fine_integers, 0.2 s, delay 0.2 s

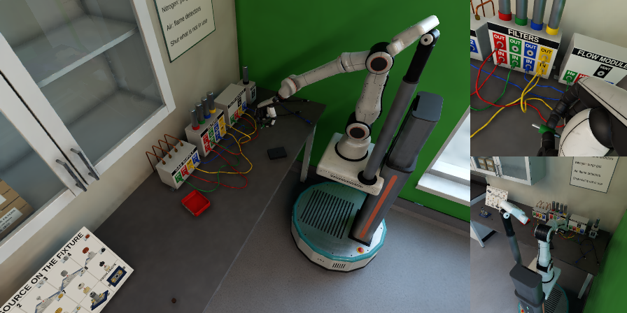R 529 109 986, -11 32 -94, 97 -17 -17, 0, tips 25 54 153, 26 81 155, 9 64 89, -14 61 79, -31 59 72. Base. Camera -7 1182 2049, 39 -55 -73, -86 -51 -7
52927,10939,98583,-21732,-17851,-1792,0,2507,5394,15287,2616,8146,15483,934,6362,8859,-1417,6067,7942,-3121,5924,7208,0,0,0

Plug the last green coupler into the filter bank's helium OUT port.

55049,15271,99247,-23611,-15498,-2202,0,2907,8169,13492,3192,5427,13577,937,6365,8851,-1437,6106,7909,-3037,5877,7188,1,0,-2
